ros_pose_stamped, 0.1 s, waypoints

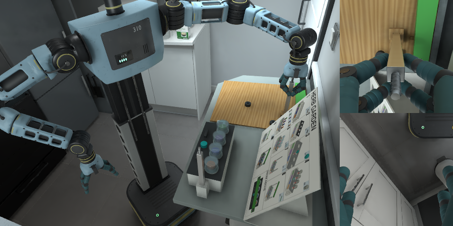R 212 -319 -6, 0 0 -100, 0 100 0, 112, tips 19 -66 131, 19 66 131, -19 66 131, -19 -66 131. L 500 483 168, 0 0 -100, 83 55 0, 10, tips 19 13 131, 19 -14 131, -19 -5 128, -19 7 128. Base. Camera 906 -324 761, -68 38 -62, 57 81 -14
right_pose: {position: {x: 0.2119, y: -0.3191, z: -0.0058}, orientation: {x: 0.000, y: -1.000, z: 0.000, w: 0.001}}
right_gripper: {position: 0.1117}
right_thumb: {thumb_x: 0.0186, thumb_y: -0.0659, thumb_z: 0.1312}
right_index: {index_x: 0.0186, index_y: 0.0657, index_z: 0.1312}
right_middle: {middle_x: -0.0186, middle_y: 0.0657, middle_z: 0.1312}
right_ring: {ring_x: -0.0186, ring_y: -0.0657, ring_z: 0.1312}
left_pose: {position: {x: 0.5003, y: 0.4827, z: 0.1676}, orientation: {x: -0.472, y: -0.882, z: 0.000, w: 0.000}}
left_gripper: {position: 0.0105}
left_thumb: {thumb_x: 0.0186, thumb_y: 0.0127, thumb_z: 0.1308}
left_index: {index_x: 0.0186, index_y: -0.0140, index_z: 0.1309}
left_middle: {middle_x: -0.0186, middle_y: -0.0049, middle_z: 0.1284}
left_ring: {ring_x: -0.0186, ring_y: 0.0067, ring_z: 0.1284}
base: {forward: 0.0000, left: 0.0000, turn_left: 0.000}

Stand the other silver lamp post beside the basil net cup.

right_pose: {position: {x: 0.2112, y: -0.3199, z: -0.0063}, orientation: {x: 0.001, y: -1.000, z: -0.001, w: 0.000}}
left_pose: {position: {x: 0.4998, y: 0.4825, z: 0.1681}, orientation: {x: -0.472, y: -0.882, z: 0.001, w: 0.002}}
left_gripper: {position: 0.0000}
left_thumb: {thumb_x: 0.0186, thumb_y: -0.0081, thumb_z: 0.1205}
left_index: {index_x: 0.0186, index_y: 0.0164, index_z: 0.1135}
left_middle: {middle_x: -0.0186, middle_y: 0.0168, middle_z: 0.1140}
left_ring: {ring_x: -0.0186, ring_y: -0.0152, ring_z: 0.1148}
base: {forward: -0.0002, left: 0.0002, turn_left: 0.000}
